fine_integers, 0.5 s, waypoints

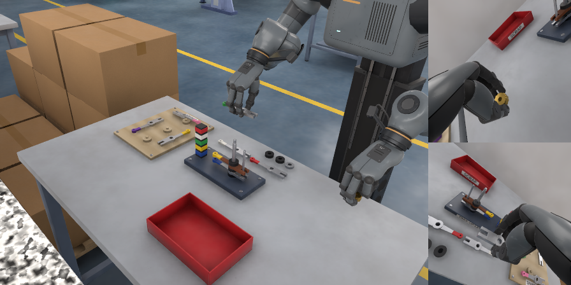R 487 -99 135, 0 0 -100, 100 7 0, 17, tips 16 30 123, 25 64 125, 6 64 124, -14 43 57. L 476 279 76, 1 -1 -100, -100 4 -1, 21, tips 16 -26 123, 25 -65 125, 6 -64 124, -14 -42 56. Base. Camera 1122 575 619, -52 -66 -55, -79 61 2
48677,-9902,13462,-21460,-22927,-50,1746,1572,2983,12317,2503,6384,12475,560,6374,12422,-1352,4254,5690,47567,27937,7564,-21715,22673,-141,2127,1646,-2637,12311,2510,-6451,12459,560,-6378,12449,-1353,-4245,5620,0,0,0

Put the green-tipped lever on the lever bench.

45718,-12299,3877,-21485,-22792,63,286,1855,4567,11838,2411,5370,12206,560,5839,12163,-1328,4175,5740,47567,27926,7599,-21711,22665,-136,637,1817,-4262,11900,2512,-5578,12196,560,-5728,12223,-1338,-4207,5649,7,0,3
